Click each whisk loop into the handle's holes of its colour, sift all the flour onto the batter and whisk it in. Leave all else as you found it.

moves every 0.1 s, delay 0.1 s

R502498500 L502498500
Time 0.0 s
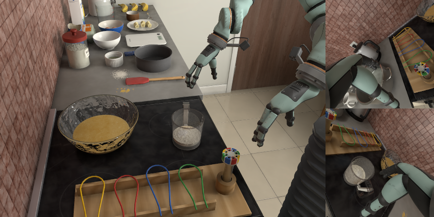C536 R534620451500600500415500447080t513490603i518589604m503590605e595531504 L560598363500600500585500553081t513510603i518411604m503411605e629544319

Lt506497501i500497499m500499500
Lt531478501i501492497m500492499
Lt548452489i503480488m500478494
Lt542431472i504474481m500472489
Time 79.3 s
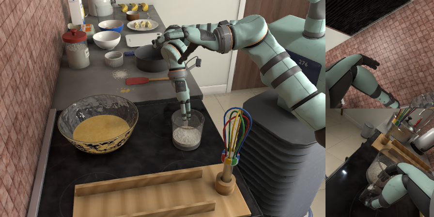C536 R521648447514598513504512401055t513506604i518574605m503574605e513616536 L505577410423563511561567542081t513511603i518410604m504410605e598603369

hold
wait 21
R500486500501500500500 Lt500497501i500503501m500503500
R498471499 Lt500495502i500505502
R494459498501501499500 Li500504501m499500500
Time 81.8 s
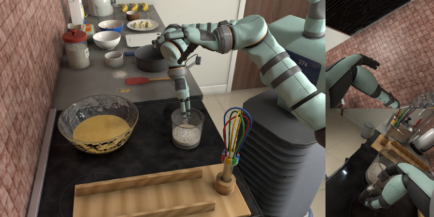C536 R520645447514598513504513401055t513506604i518574605m503574605e513615536 L505577410423563511561567542081t513510604i518412604m504412605e598603369

R488451497501503498500 Lt500493502i500504501m500500501
R479451495501506497500 Lt500499500i500501500m500502500
R472456493500510496500 L503500501501500501500t500497500i500504500m500504500
R464463492500515497500 L504506504508498504500t500498499
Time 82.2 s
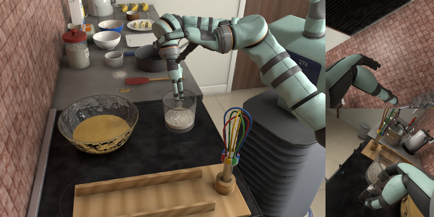C536 R513625446519597514498515401055t513506604i518574605m503574605e512603532 L505577410423563511561567542077t513504605i517416606m503414606e598603369

R458470492500519498500 L505516510516496507500t500497500i500504500m500506500
R454478493500523499500 L503533518524495512500t500497500i500504500m500504500
R452484494500526502500 L500548524531495517500t500496500i500504500m500506500e495570523
R451491495498529505500 L491556526534500516500i500504500e501571528
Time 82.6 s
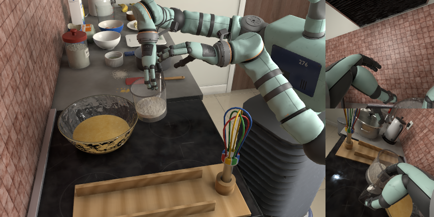C536 R494614442526596508469516406055t513506604i518574605m503574605e512595526 L506587416414547522549560564067t513501605i517422606m503419606e596616372

R453497496497529507500 L479559525533506513500t499497500i500504500m500505500e506561528
R455502497497527508500 L467557520531512508500t499496500m500505500e505540523
R459508498497524509500 L459552515529518503500i500504500m500505500e500522518
R468510499497517508500 L454544511526521498500t500497500i500504500m500505500e492507519
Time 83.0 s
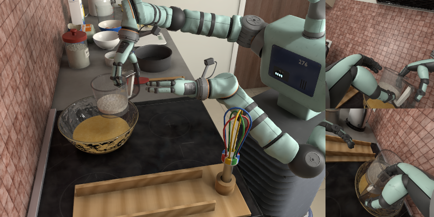C536 R473614440519598495433509426055t513506604i518574605m503574605e512593522 L494612427414516548551530581058t512496605i517426606m503425606e598642383

R479511500498509505500 L454535509523521494500t500497500m500505500e484493519
R490506500 L465520508518515495500t500497500i500504500m500505500e482484516
L478508506512508497500t500497500
L490500503506504499500t500496500
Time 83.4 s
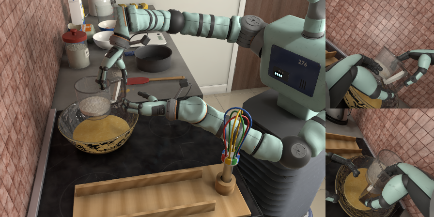C536 R464618440513599491424504435055t513506604i518574605m503574605e512595521 L477625432430502571571502570049t512493605i517431606m503431606e592641392

Lt500501500
L502497499t500497500i500503500m500502500
Lt500499500i501500500m500500499
Lt500497500i500501500m500501500
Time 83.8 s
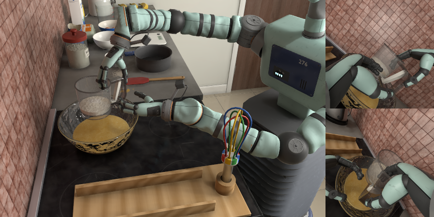C536 R464618440512599491424503435055t513506604i518574605m503574605e512595521 L475625433432500573573500568045t512491605i517433606m503433606e590639393

Lt500499500i500499500m500499500
L502497500
L503496500
hold
R502498500
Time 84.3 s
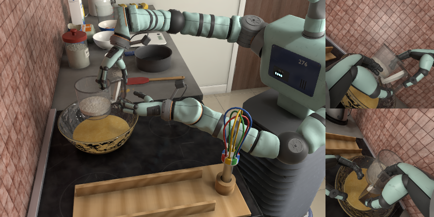C536 R464618440512599491424503435055t513506604i518574605m503574605e512595521 L475625433432500573573500568044t513489605i518433606m503432605e590639393

hold
hold
L496499505499501502500
L490500510497501505500
L488500512497501505500
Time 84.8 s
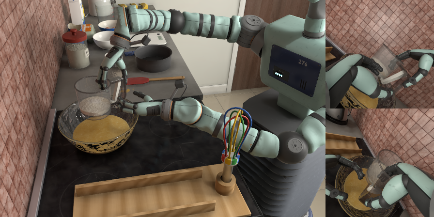C536 R464618440512599491424503435055t513506604i518574605m503574605e512595521 L474625434432500573573501568044t513489605i518433606m503432605e590639395

L489500513497501504500
L490499513
L493499511t500498500i500503500m500503500
L500498508t500496500m500501500
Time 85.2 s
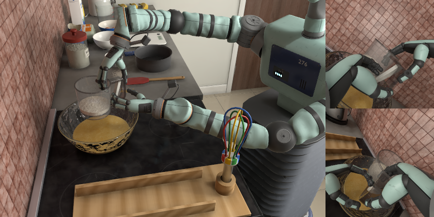C536 R464618440512599491424503435055t514506604i517574605m503574605e512595521 L468626440433499575574508566044t513489605i518433606m503433605e585637405

L505498506t501485497i500510498m500504499e499500501
Rt499517499 L506498503t502474493i500516496m500508498e500499498
Lt500502500i500499500m500502500e499499500
Lt499507501
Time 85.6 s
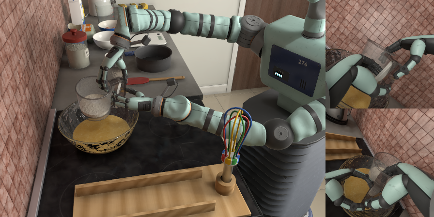C536 R464618440512599491424503435054t513506604i517573606m503573605e512595521 L468626442433499574574508567030t513480603i518438605m503435605e585638406

Lt500499500i500502500m500501500
Lt501481496i500513498m501508498
Lt503469490i500521495m501512497
Lt503468487i499523493m501513496
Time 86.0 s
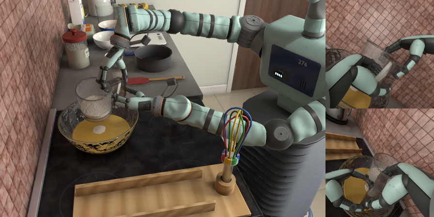C536 R464618440512599491424503435054t512506604i517572606m503573605e512595521 L468626442433499574574508567032t513481604i518437605m503435605e585638406

Lt502477492i499515496m500507498
Rt502516499 L502497499t500495499i500502500m500498501
Lt500505501i501495501m500493502
Lt500505500i501495500m500494501
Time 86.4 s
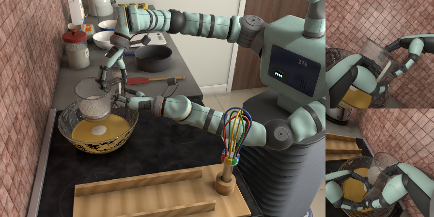C536 R464618440512599491424503435054t512507605i517574605m503574605e512595521 L468626442433499574574508567021t513476603i517442605m504442604e585638406

Lm500498500
hold
Lt500495500i500503500
Lt501482496i500512498m500507498
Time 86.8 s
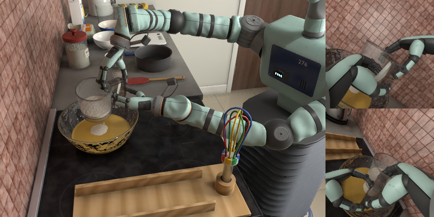C536 R464618440512599491424503435054t513506605i517573606m503573605e512595521 L468626442433499574574508567035t513481604i518435605m503433605e585638406

Lt503471490i499520495m500511497
Lt504468487i499522494m500513497
Lt502478492i500515496m500507498
Lt500495499i500502500m500498501
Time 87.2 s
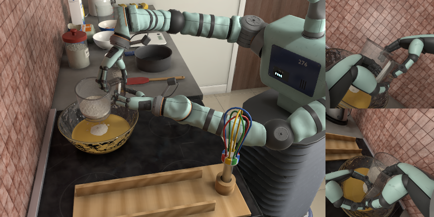C536 R464618440512599491424503435054t513507605i517574605m503574605e512595521 L468626443433499574574508567021t513474603i517441604m503440604e585638406

Lt499505501i501495501m500493501
Lm500494501
Lt500501500i500499500
hold
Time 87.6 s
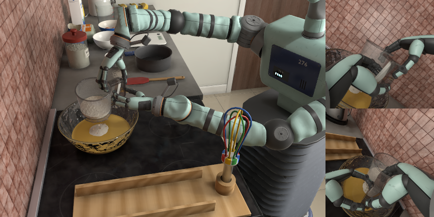C536 R464618440512599491424503435054t513507605i517573606m503574605e512595521 L468626442433499574574508567033t513480604i518435605m503433605e585638406

Lt501495500i500504500
Lt502482495i500513498m500506499
Lt503470489i499521495m501511498
Rt502517498 Lt503468486i499523493m501513497
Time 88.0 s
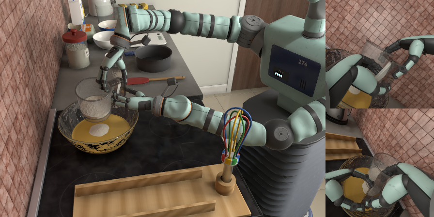C536 R464618440512599491424503435054t513507605i517573606m503574605e512595521 L468626442433499574574508567032t513479604i518435605m503433605e585638406

Lt502477491i499515496m500507498
Lt500495499i500502500m500497501
Rt502514499i500488500m500491499 Lt500505501i501495501m499493501
Lt500505501i501496501m500493501
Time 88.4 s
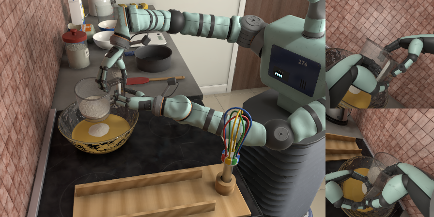C536 R464618440512599491424503435054t513508605i517574605m503575605e512595521 L468626443433499574574508567022t513474603i517440605m503439604e585638406

Li501499500
Rt502517499i500491500m500493499 L502498500
Lt500494499i500504499m500502500
Lt501481495i499513498m500506499
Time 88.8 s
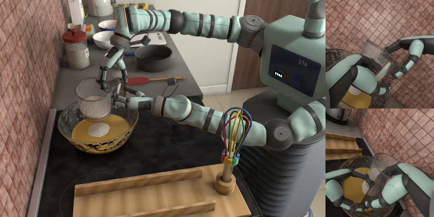C536 R464618440512599491424503435054t514506605i517573606m503573605e512595521 L468626442433499574574508567034t513480604i518434606m504432605e585638406

Lt503470489i499521495m500511498
Lt503467486i499523494m500512497
Lt502477491i499515496m500506498
Ri500488500 Lt500495499i500502500m500497501
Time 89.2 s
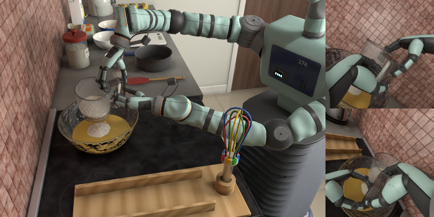C536 R464618440512599491424503435054t514508605i517575606m504575605e512595521 L468626443433499574574508567021t514474603i518440605m503440604e585638406

Lt499505501i500495501m500493502
Lt500505500i501496500m500494501
Lt500502500i500499500
hold
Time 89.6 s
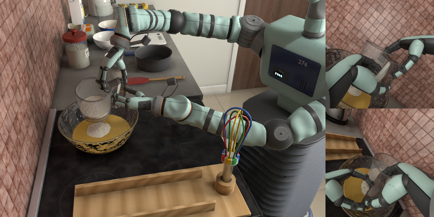C536 R464618440512599491424503435054t514507605i517573606m504574605e512595521 L468626442433499574574508567034t513480604i518434606m503432605e585638406

hold
hold
Rt500516498i501490499 Lt500498500
R502497500499500500500
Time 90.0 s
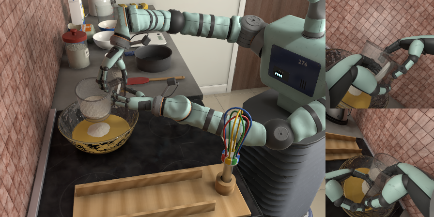C536 R464618440512599491424503435054t514507605i517573606m504574605e512595521 L468626442433499574574508567035t513480604i518434606m503432605e585638406

R501497500494501498500 L503498499502500498500i500502499
R501497501490501496500 L503498498503500497500t500498499
R501497501489500495500 L503497498503500496500
R501497501489500495500 L503497498503500496500
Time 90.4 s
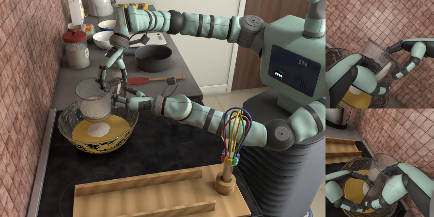C536 R464618440515597483424501435054t513506605i518573605m504573605e511597523 L468626442433499574574505567034t513480604i518434605m504432605e585637405

R501497501493500497500 Li500502500
L503498499m500502499
hold
Lt500497500m500503499
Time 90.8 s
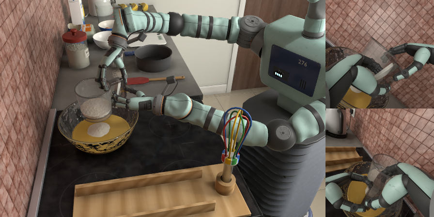C536 R464618440521594474424498435054t513506605i518573605m504573605e511599526 L469626441433499574574500567034t513480604i518435605m504431605e585636403

Lt500495499i499505500m500502500
Lt501483495i499513498m500506499
Lt503472489i499520495m500511498
Lt503470487i499522494m500512498
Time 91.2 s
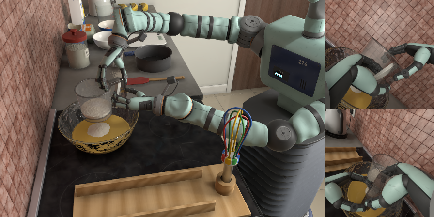C536 R464618440520594474424498435054t513506605i518573605m504573605e511599526 L469626441433499574574500567032t513479604i518436605m504432605e585636403

Lt502480493i500513497m500505499
Lt500497499i500501500m500497500
Lt499505501i500495501m500493501
L502498499500500500500
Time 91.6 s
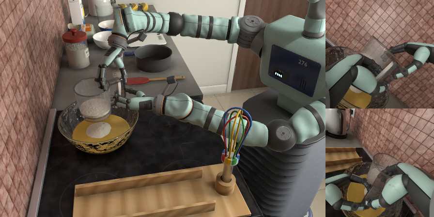C536 R464617440520594473424498435054t513507605i518574605m504574605e511599526 L469626441433499574574500567024t514475603i518440605m504438604e585636403

hold
hold
Lt500494499i500505499
Lt502481495i500513497m500506499
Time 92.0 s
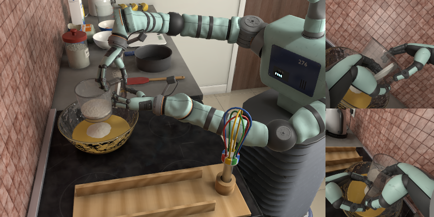C536 R464618440520594474424498435054t513506604i518573605m504573605e511599526 L469626441433499574574500567034t513480604i518435605m504431605e585636402

Lt503470489i500521495m500511498
Lt503469487i499522494m500512498
Lt502480493i499514497m500505499
Lt500497499i500501500m500497501
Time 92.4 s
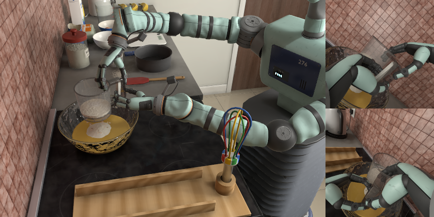C536 R464617440520594474424498435054t513507604i518574605m504574605e511599526 L469626442433499574574500567021t514473603i518441604m504438604e585636402

Lt499505501i501495501m500493501
Li500497500
hold
hold
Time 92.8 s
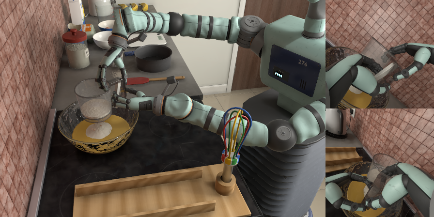C536 R464618440520594474424498435054t513507604i518573605m504574605e511599526 L469626441433499574574500567034t513479604i518435605m504431605e585636402

Lt500494499i500504500
Lt502481494i500513498m499506499
Lt503470488i499521495m500511498
Rt502517499i500490500m499493499 Lt503468486i499523494m500512498
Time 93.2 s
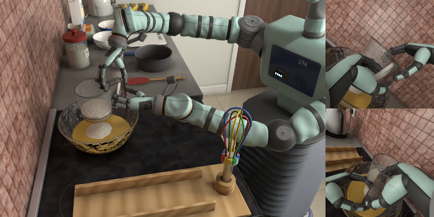C536 R464618440520594474424498435054t513507604i518573605m504574605e511599526 L469626441433499574574500567032t513478604i518435605m504431605e585636402

Lt502479492i499514497m500506499
Lt500497499i500501500m500497500
Lt499505501i501495501m500493501
Li501496500m500494500
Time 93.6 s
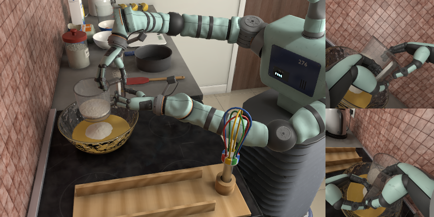C536 R464617440520594473424498435054t513508605i518574605m503575605e511599526 L469626441433499574574500567023t514474603i517439605m504437604e585636402

Lt500501500m500498500
hold
Lt500494499i499505499
Lt501481495i499513498m500506500
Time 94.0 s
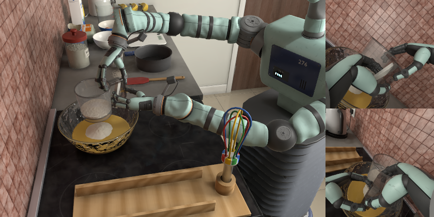C536 R464618440520594474424498435054t514507605i518573605m503574605e511599526 L469626441433499574574500567035t513479604i519434605m504430605e585636402

Lt503470488i499521495m500511498
Lt503469486i499523494m500512498
Lt502479492i499514497m500506499
Lt500497499i500501500m500497501
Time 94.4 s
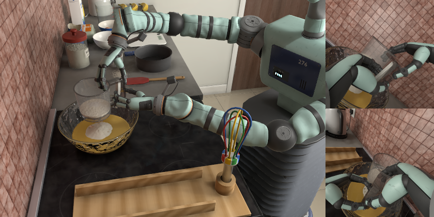C536 R464617440520594474424498435054t514508605i518574605m503574605e511599526 L469626442433499574574500567021t514472603i518440604m504437604e585636402

Rt501515498i500488500m500491499 Lt499505501i500495501m500493501
hold
Lm500498500
hold
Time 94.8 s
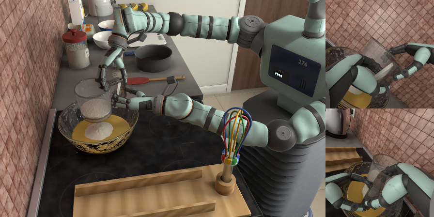C536 R464618440520594474424498435054t514506605i518573606m503573605e511599526 L469626441433499574574500567034t513479604i518434605m504430605e585636402

Lt500494499i500505499m499502500
Lt501481494i499513497m499507499
Lt503470488i499521495m500511498
Lt504468486i499522495m500512498
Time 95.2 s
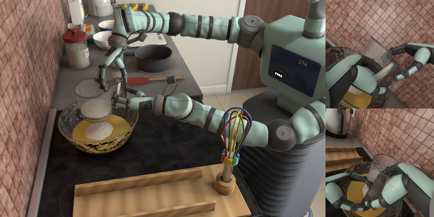C536 R464618440520594474424498435054t514506605i518573606m503573605e511599526 L469626441433499574574500567032t513478604i518435605m504431605e585636402

Lt502479492i500513497m500505499
Lt500497499i500501500m500497501
Lt499505501i500495500m500493501
Rt500516499i500489500
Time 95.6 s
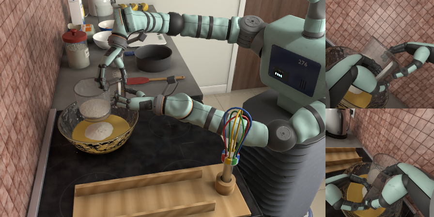C536 R464617440520594473424498435054t514507604i518574606m503574605e511599526 L469626441433499574574500567024t514474603i518439605m503437604e585636402

hold
hold
Lt500493499i500504500m500502500
Lt501480494i499512498m500507499
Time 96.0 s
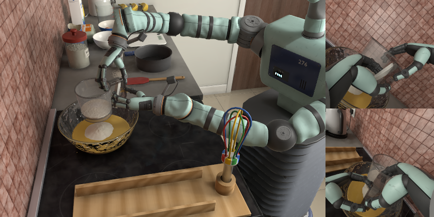C536 R464618440520594474424498435054t513506605i518573606m503573605e511599526 L469626441433499574574500567034t513480604i518434605m504431605e585636402

Lt503469488i499520496m500511498
Lt504468486i499522495m500512498
Lt502479492i500513497m500506499
Lt500497499i500501500m500497501
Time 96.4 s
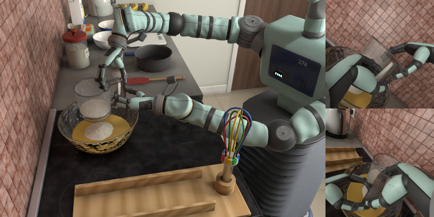C536 R464617440520594473424498435054t513507605i518574606m503574605e511599526 L469626442433499574574500567021t514473603i517440604m504438604e585636402

Lt499505501i500495500m500493501
Li500496500m500494500
hold
hold
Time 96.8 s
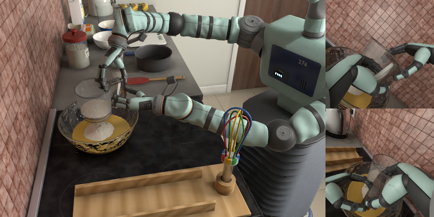C536 R464618440520594474424498435054t513507605i518573606m503573605e511599526 L469626441433499574574500567034t513479604i518434605m504430605e585636402

hold
Li500502500m500502500
Lt500498499
hold
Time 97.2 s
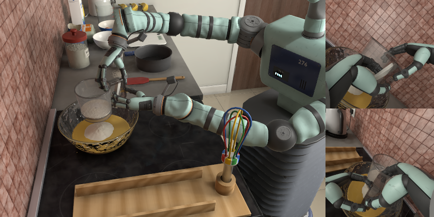C536 R464618440520594474424498435054t513507605i518573606m503573605e511599526 L469626441433499574574500567035t513479604i518434605m504430605e585636402

hold
L502498500i500503500m500502500
Lt500497500m500503500
hold
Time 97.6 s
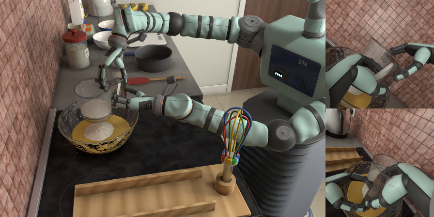C536 R464618440520594474424498435054t513507605i518573606m503573605e511599526 L469626441433499574574500567034t513479604i518434605m504430605e585636402

hold
Li499503499
Lt500496499
hold
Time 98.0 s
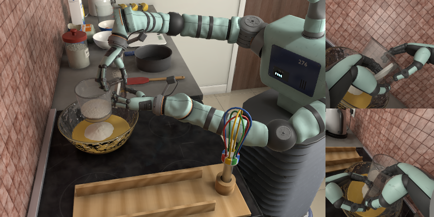C536 R464618440520594474424498435054t513506605i518573606m503573605e511599526 L469626441433499574574500567034t513479604i518434605m504431605e585636402

hold
Lt501489497i500508499m499505499
Lt502477492i500516497m500509498
Lt504468486i500522495m500513497
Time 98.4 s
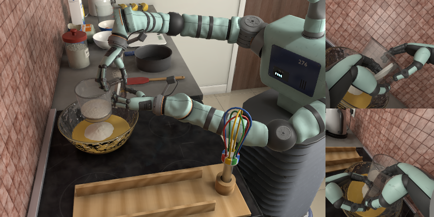C536 R464618440520594474424498435054t513506605i518573606m503573605e511599526 L469626441433499574574500567033t513479604i517435604m504431605e585636403

Lt503470487m500510498
Lt501486496i499508499m500502500
Lt499504501i500496500m500494501
Lt499504501i500495500m500494501
